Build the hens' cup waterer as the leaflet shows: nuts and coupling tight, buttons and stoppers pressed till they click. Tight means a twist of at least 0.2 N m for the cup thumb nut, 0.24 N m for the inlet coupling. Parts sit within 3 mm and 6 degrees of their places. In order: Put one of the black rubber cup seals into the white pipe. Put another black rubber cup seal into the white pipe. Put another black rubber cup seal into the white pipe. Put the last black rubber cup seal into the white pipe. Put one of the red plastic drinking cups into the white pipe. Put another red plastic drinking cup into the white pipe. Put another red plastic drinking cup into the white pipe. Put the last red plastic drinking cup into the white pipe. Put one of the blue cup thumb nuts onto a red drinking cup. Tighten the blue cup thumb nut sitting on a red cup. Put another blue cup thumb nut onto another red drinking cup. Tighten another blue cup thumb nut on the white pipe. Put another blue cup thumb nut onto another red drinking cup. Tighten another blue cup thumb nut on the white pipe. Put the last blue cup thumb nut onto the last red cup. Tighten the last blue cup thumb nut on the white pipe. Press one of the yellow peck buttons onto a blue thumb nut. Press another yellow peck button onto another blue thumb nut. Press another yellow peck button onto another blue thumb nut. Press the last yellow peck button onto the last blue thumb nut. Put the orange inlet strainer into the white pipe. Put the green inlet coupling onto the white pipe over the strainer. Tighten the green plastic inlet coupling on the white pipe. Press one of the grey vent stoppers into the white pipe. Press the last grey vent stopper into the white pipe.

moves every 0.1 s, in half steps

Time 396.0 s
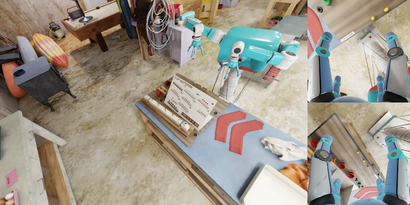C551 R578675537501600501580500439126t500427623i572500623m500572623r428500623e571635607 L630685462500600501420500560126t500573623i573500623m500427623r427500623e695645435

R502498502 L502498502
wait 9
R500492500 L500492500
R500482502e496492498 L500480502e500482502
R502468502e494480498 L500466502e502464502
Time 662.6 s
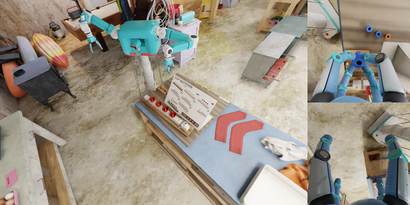C551 R329650573500600499595499470126t500427623i572500623m500572623r428500623e312595644 L513699511501600500600499495021t500517624i517500623m500483623r483500623e572654550

hold
B504500497
B514500488
Lt500494497i495499498m501507497r507499497 B528499473
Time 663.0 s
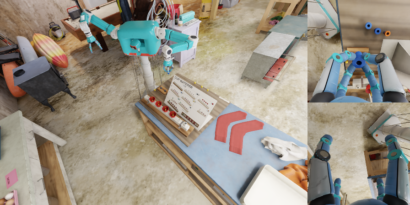C551 R327649572500600499595500468126t500427623i572500623m500572623r428500623e311595642 L510699506500600500600500493021t500517624i517500623m500483623r483500623e571654546

R496502492 Li495499498m501507497r507499497 B540499460
R494502492 L494500490i495499498m501507497r507499497 B550499452
Li495499498m501507497r507499497 B555498443
Li495499498m501507497r507499497 B556497442
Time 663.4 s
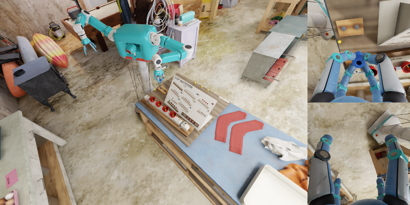C551 R314650567500600499589500455126t500427623i572500623m500572623r428500623e308595639 L485699475501600500598499479021t500517623i517500623m500483623r483500623e553654510

Li495499498m501508497r507499497 B553496450
Li495499498m502508497r507499497 B545495460
Li495499498m502508497r507499497 B533495475
Li495499498m502508497r507499497 B519493497
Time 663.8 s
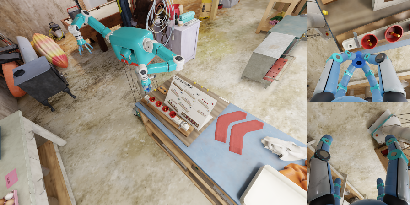C551 R303650567500600500582499443126t500427623i572500623m500572623r428500623e308595641 L461700454501600500594499466021t500517623i517500623m500483623r483500623e530654475

L508494510i495499498m502508497r507499497
R506496508 L506494510i495499498m502508497r507499497
Li495499498m502508497r507499497
Li495499498m502508496r507499497
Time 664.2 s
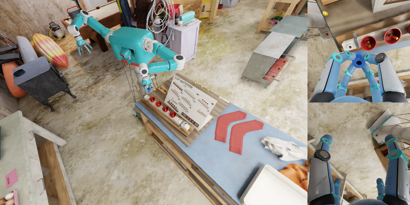C551 R303650564500600499583500445126t500427623i572500623m500572623r428500623e306595637 L463699454501600500595499468021t500517623i517500623m500483623r483500623e531654475

R498498498 Li495499498m502508496r507499497
Li495499498m502508496r507499497
Li495499498m502508497r507499497
Li495499498m502508497r507499497
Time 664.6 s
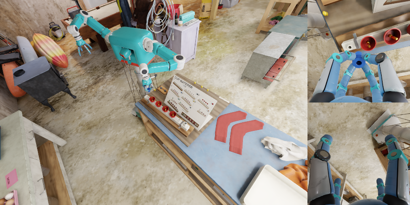C551 R303650564500600499583500445126t500427623i572500623m500572623r428500623e306595636 L463699454501600500595499468021t500517623i517500623m500483623r483500623e531654475

Li495499498m502508497r507499497
Li495499498m502508497r507499497
L508496494500496500500m502508497r507499497 B500500500
L519494481500490500500m502508497r507499497
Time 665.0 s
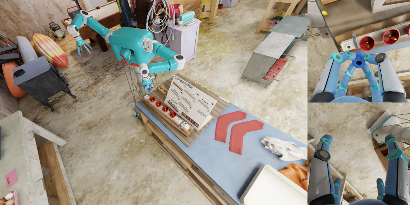C551 R303650563500600499583499445126t500427623i572500623m500572623r428500623e306595636 L464699452501600500596499470021t500517623i517500623m500483623r483500623e531654475

L531492463500482500500i494499498m502508496r507499497
L544490448500472500500i494499498m502508496r507498497
L552488440500466502500m502508496r507498497
L555490436500466502500m502508497r507498497
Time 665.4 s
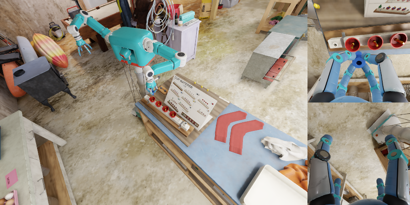C551 R303650563500600499583499445126t500427623i572500623m500572623r428500623e306595636 L474697441500600500600500492021t500517623i517500623m500483623r483500623e535650478

L555488434500466500500m502508497r507498497
L555488434500466500500m502508497r507498497
L555494436498466500500m502508496r507498497
L555504436498466500500m503508496r507498497
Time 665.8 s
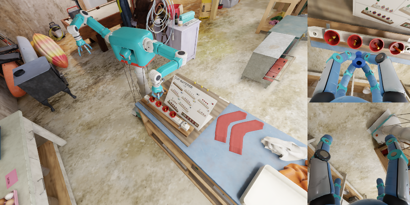C551 R303650563500600499583499445126t500427623i572500623m500572623r428500623e306595636 L486696426500600500598500518021t500517623i517500623m500483623r483500623e536647479

L550516440500466500500m503508496r507498497
L544530446500464500500m503508497r507498497
L534536457498468500500t500493497m503509497r508498497
L523534473498478500500i493499497m503510496r509498496
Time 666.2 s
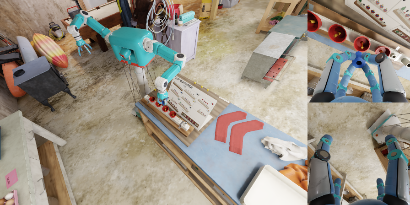C551 R303650563500600499583499445126t500427623i572500623m500572623r428500623e306595636 L495703415500600500591500541021t500517623i517500623m500483623r483500623e533651477

L512522488500488500500i493499497m503510496r508498497
L504510496500494498500i493499497m503509496r508498497
L500500500i493499497m503509496r508498496
Li493499497m503509496r508498496
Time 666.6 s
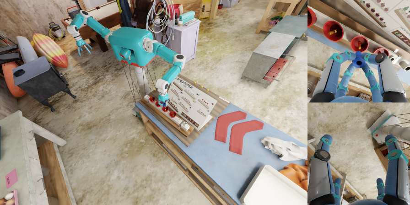C551 R303650563500600499583499445126t500427623i572500623m500572623r428500623e306595636 L496706414500600500589500545021t500517623i517500623m500483623r483500623e532653476

Li493499497m503509496r508498496
Li493499497m503509496r508498497
L502500502t500491495i491499496m503512494r511498495
L504510508t500486493i485499492m503518490r518498491
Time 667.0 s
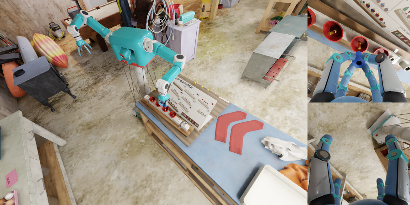C551 R303650563500600499583499445126t500427623i572500623m500572623r428500623e306595636 L496706414500600500589500545020t500517623i517500623m500483623r483500623e532653476

L509520514t501483490i480499489m504523487r523498487
L508524510i481499490m504523487r523498487
L504522504t500488494i487499494m503517491r516498492
L500524502i487499494m503517491r516498492
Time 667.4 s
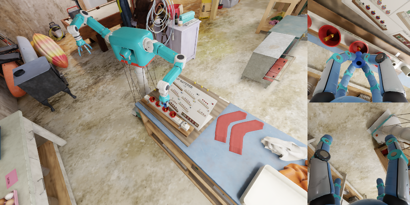C551 R303650563500600499583500445126t500427623i572500623m500572623r428500623e306595636 L498712416500600500589500545020t500516623i517500622m500484622r483500623e534654478

L500526500i487499494m503517491r516498492
L500530500i487499494m504517491r516498492
L500530500i486499493m504517491r516498492
L500530502i486499493m504517491r515498492
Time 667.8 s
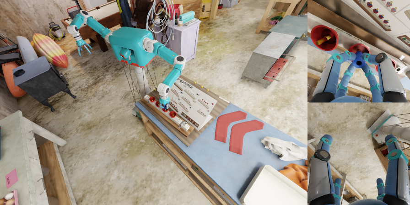C551 R303650563500600499583500445126t500427623i572500623m500572623r428500623e306595636 L497719416500600500589500545020t500516623i517500623m500484622r483500623e533658478

L500526502500508500500i486499493m504517491r515498492
L500514500500544500500i486499493m504517491r515498492
L500502500498584500500i486499493m504517491r515498492
L500500502498602500500t501487493i485499493m504518490r517498491e502500502
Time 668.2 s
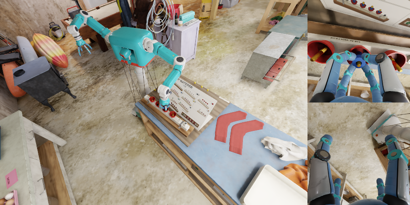C551 R303650563500600499583499445126t500427623i572500623m500572623r428500623e306595636 L497722416500600500600500504020t500516623i516500622m500484622r483500623e533659478

L500500500500604500500i487499493m504517491r515498492
L500500500500604500500i486499493m504518490r517498491
L500500500498604500500t501485492i484499492m504520489r519498490
L500498502498606500500t501484491i482498490m504522487r521498488
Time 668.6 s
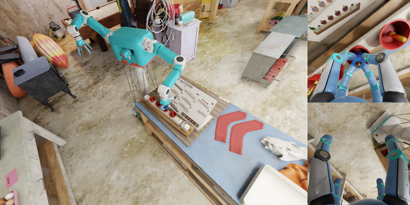C551 R303650563500600499583499445126t500427623i572500623m500572623r428500623e306595636 L497722416500600500573500431020t500516623i516500622m500484622r483500623e533658478

L500498502500606500500t501483491i481498490m504523487r522498488
L500500500500604500500t501485492i484498492m504520489r519498490
L500498500498604500500t501484491i482498490m504522487r521498488
L500498502498606500500t501485492i484498492m504520489r518498490
